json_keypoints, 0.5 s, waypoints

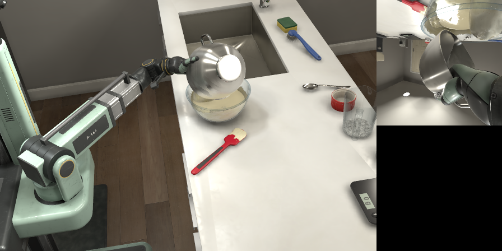R 578 251 279, 34 -56 75, 91 -2 -42, 2, tips 16 44 123, 22 57 125, 4 63 124, -12 65 119. Camera 452 -1147 1150, 4 77 -64, 99 -12 -9
{"arm": {"points": [537.8, 318.8, 188.6, 568.6, 251.4, 283.6, 588.3, 251.0, 274.5], "thumb": [15.9, 43.7, 123.0], "index": [21.6, 57.3, 124.5], "middle": [3.7, 63.4, 124.4], "ring": [-11.9, 64.9, 118.9]}}

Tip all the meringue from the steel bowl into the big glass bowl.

{"arm": {"points": [538.8, 320.5, 185.4, 565.7, 256.9, 284.0, 584.2, 256.1, 276.4], "thumb": [18.2, 70.5, 108.2], "index": [20.4, 47.6, 121.0], "middle": [4.4, 47.7, 116.7], "ring": [-11.7, 59.6, 117.1]}}
